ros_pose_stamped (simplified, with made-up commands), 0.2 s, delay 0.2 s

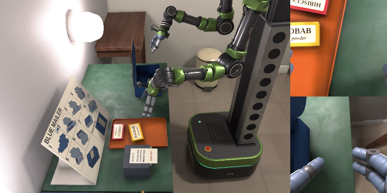R 493 -202 136, 50 -2 -87, -5 -100 0, 39, tips 0 -29 145, 12 28 146, -12 28 147. L 577 296 93, 41 5 -91, 4 -100 -3, 126, tips 0 75 146, 12 -74 147, -12 -74 147. Base. Camera 591 1269 953, -1 -77 -64, -100 6 -5
right_pose: {position: {x: 0.4933, y: -0.2016, z: 0.1360}, orientation: {x: 0.966, y: -0.022, z: 0.258, w: 0.005}}
right_gripper: {position: 0.0394}
right_thumb: {thumb_x: 0.0000, thumb_y: -0.0289, thumb_z: 0.1450}
right_index: {index_x: 0.0115, index_y: 0.0276, index_z: 0.1461}
right_middle: {middle_x: -0.0115, middle_y: 0.0276, middle_z: 0.1469}
left_pose: {position: {x: 0.5770, y: 0.2957, z: 0.0928}, orientation: {x: -0.978, y: -0.018, z: -0.209, w: 0.021}}
left_gripper: {position: 0.1261}
left_thumb: {thumb_x: 0.0000, thumb_y: 0.0749, thumb_z: 0.1456}
left_index: {index_x: 0.0115, index_y: -0.0742, index_z: 0.1465}
left_middle: {middle_x: -0.0115, middle_y: -0.0742, middle_z: 0.1466}
base: {forward: 0.0000, left: 0.0000, turn_left: 0.000}

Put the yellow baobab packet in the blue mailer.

right_pose: {position: {x: 0.4935, y: -0.2015, z: 0.1359}, orientation: {x: 0.966, y: -0.022, z: 0.258, w: 0.005}}
right_gripper: {position: 0.0393}
right_thumb: {thumb_x: 0.0000, thumb_y: -0.0290, thumb_z: 0.1450}
right_index: {index_x: 0.0115, index_y: 0.0277, index_z: 0.1461}
right_middle: {middle_x: -0.0115, middle_y: 0.0275, middle_z: 0.1470}
left_pose: {position: {x: 0.6332, y: 0.4025, z: 0.0486}, orientation: {x: -0.974, y: -0.031, z: -0.224, w: 0.027}}
left_thumb: {thumb_x: 0.0000, thumb_y: 0.0755, thumb_z: 0.1450}
left_index: {index_x: 0.0115, index_y: -0.0737, index_z: 0.1463}
left_middle: {middle_x: -0.0115, middle_y: -0.0738, middle_z: 0.1461}
base: {forward: -0.0001, left: -0.0001, turn_left: 0.000}
